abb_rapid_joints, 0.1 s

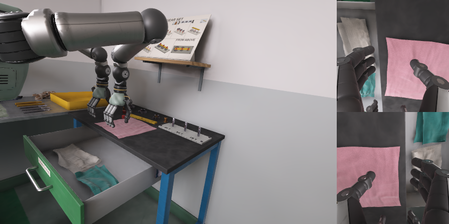R joints 112 43 -119 119 -70 7 -4, 457 -218 865, -1 0 -100, -97 23 1, 70, tips 0 -45 145, 23 44 147, 0 43 147, -23 43 147. L joints 107 -1 -114 88 -67 19 -15, 498 -51 863, -2 2 -100, 97 -24 -2, 69, tips 0 44 145, 23 -43 147, 0 -43 147, -23 -43 147. Torso joints 665. Base. Camera -159 -790 1153, 87 43 -25, 47 -88 11
T_ROB_R: MoveAbsJ [112.0,43.3,-119.5,119.1,-70.2,7.5,-3.9], vmax, fine, tool0;
T_ROB_R: g_MoveTo 70.5;
T_ROB_R: Set_thumb [0.0,-44.8,145.2];
T_ROB_R: Set_index [23.0,43.6,146.6];
T_ROB_R: Set_middle [0.0,43.4,146.7];
T_ROB_R: Set_ring [-23.0,43.1,146.6];
T_ROB_L: MoveAbsJ [107.4,-1.3,-114.4,87.9,-67.0,18.9,-15.2], vmax, fine, tool0;
T_ROB_L: g_MoveTo 69.5;
T_ROB_L: Set_thumb [0.0,44.1,145.1];
T_ROB_L: Set_index [23.0,-43.2,146.7];
T_ROB_L: Set_middle [0.0,-43.0,146.6];
T_ROB_L: Set_ring [-23.0,-43.3,146.8];
Set_torso [664.9];
Set_base [0.0,0.0,0.0];

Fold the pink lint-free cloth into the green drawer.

T_ROB_R: MoveAbsJ [111.1,42.4,-119.9,113.4,-70.2,8.3,-8.4], vmax, fine, tool0;
T_ROB_R: g_MoveTo 71.1;
T_ROB_R: Set_thumb [0.0,-45.1,145.3];
T_ROB_R: Set_index [23.0,43.7,146.6];
T_ROB_R: Set_middle [0.0,43.6,146.8];
T_ROB_R: Set_ring [-23.0,44.1,145.8];
T_ROB_L: MoveAbsJ [106.4,-4.0,-116.0,80.4,-66.4,20.8,-19.4], vmax, fine, tool0;
T_ROB_L: g_MoveTo 71.8;
T_ROB_L: Set_thumb [0.0,45.4,145.1];
T_ROB_L: Set_index [23.0,-44.3,146.7];
T_ROB_L: Set_middle [0.0,-44.2,146.6];
T_ROB_L: Set_ring [-23.0,-44.5,146.8];
